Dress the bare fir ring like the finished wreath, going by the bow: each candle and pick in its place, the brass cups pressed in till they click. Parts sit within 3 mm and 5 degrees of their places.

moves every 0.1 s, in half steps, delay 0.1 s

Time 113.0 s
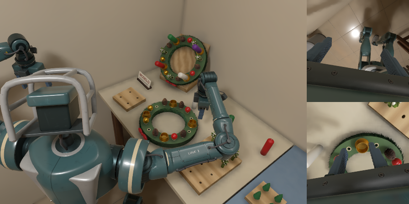C544 R562703439500600501489501401048e568671367 L377664436500600500598500482110e320627389

R555496414497490501500
R556494412498490499500
R555496414500490500500
R554500416499492502500
R547508426499492502500
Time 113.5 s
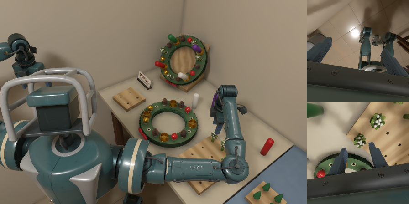C544 R577702416500600500498500400048e569673345 L377664436500600500598500482110e320627389

R539516439
R525522461498498499500
R512524481498498499500
R503516495
hold
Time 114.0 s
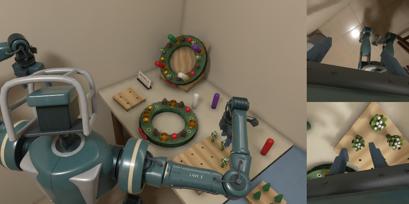C544 R583707406500600500501500400048e567674336 L377664436500600500598500482110e320627389

hold
hold
R502514501
R503532499
R501544498
R500546500
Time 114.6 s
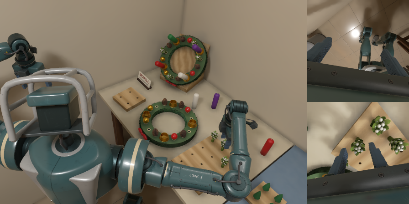C544 R583713406500600500501500400048e567674334 L377664436500600500598500482110e320627389

R500534500
R500522500
R500510500
hold
hold
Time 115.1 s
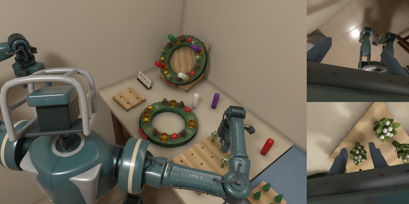C544 R583719406500600500501500400048e567674333 L377664436500600500598500482110e320627389

R500500500500500500480
hold
hold
hold
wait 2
R500490500500500500496
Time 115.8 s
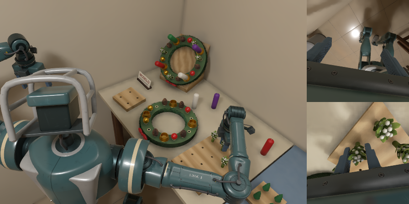C544 R583719406500600500501500400031e567674333 L377664436500600500598500482110e320627389

R500480500
R500466500
R496452502
R482438505
R464430512
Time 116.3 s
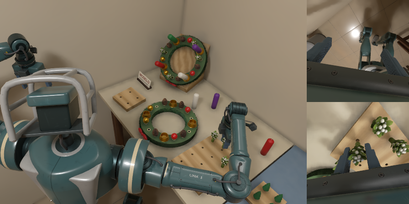C544 R582710407500600500501500400031e567673336 L377664436500600500598500482110e320627389

R439440521
R421458528500500500500
R407472534
R405482537
R408490541e502490553
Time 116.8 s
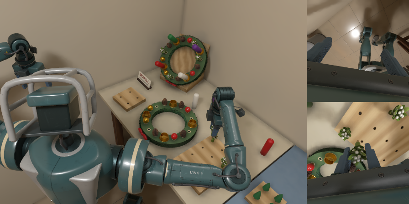C544 R563697413501600500501500400031e569672346 L377664436500600500598500482110e320627389

R408496544e498486558
R411500550e498486567
R413502554e493488578
R418502562e489486581
R423504565
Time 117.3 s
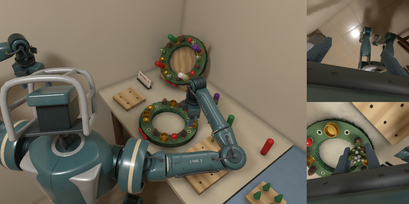C544 R538697426500600500501500400031e568669365 L377664436500600500598500482110e320627389

R428504573501500498500
R433504579
R438504582e463478583
R444504585502500501500e458472577
R449504588
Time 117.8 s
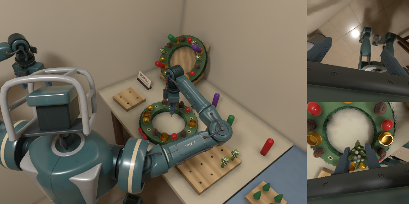C544 R520698447500600499501499400031e558663389 L377664436500600500598500482110e320627389

R452510590
R455518590
R460524586
R470536569
R481546552
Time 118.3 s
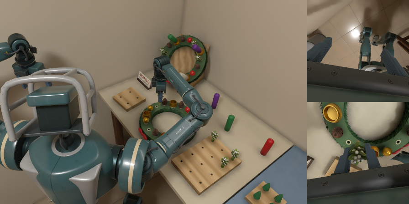C544 R507702471500600499501499400031e544664408 L377664436500600500598500482110e320627389

R492542528
R498532511
R500518500
hold
hold
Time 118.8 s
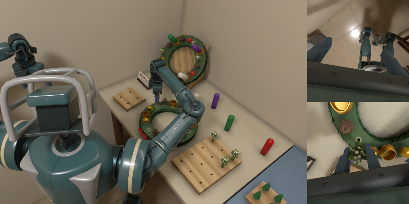C544 R505711476500600500501500400031e542667410 L377664436500600500598500482110e320627389

hold
R500502500
R498506499
R499510497
R499510497
R500510500
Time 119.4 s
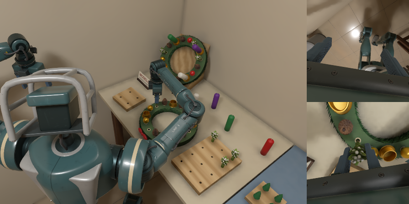C544 R505712475500600500501500400031e542668410 L377664436500600500598500482110e320627389

R500510500
R500510500
R500510500
R500510500
R500510500
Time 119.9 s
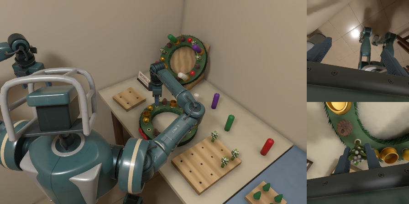C544 R505715475500600500501500400031e542669410 L377664436500600500598500482110e320627389

R500510500
R500510500
hold
R500502500
hold
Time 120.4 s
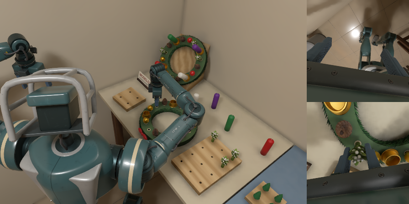C544 R505717475500600500501500400031e542670410 L377664436500600500598500482110e320627389

hold
R500500500500500500510
R500500500500500500508
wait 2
R500494500
R500484500
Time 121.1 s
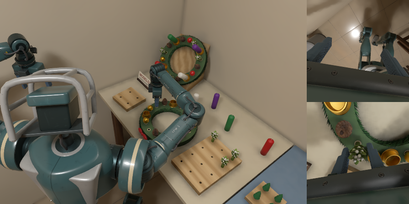C544 R505717475500600500501500400039e542669410 L377664436500600500598500482110e320627389

R500466500
R500450500
R509444494500504500500
R525452480499508502500
R545464462500516504500
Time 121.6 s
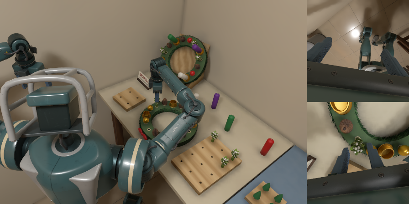C544 R506706474500600500499500400039e543665409 L377664436500600500598500482110e320627389

R565478446501524506500
R574488436500530507500
R577496435502534508500
R576500437502536508509
R572500439502534508500e546506416
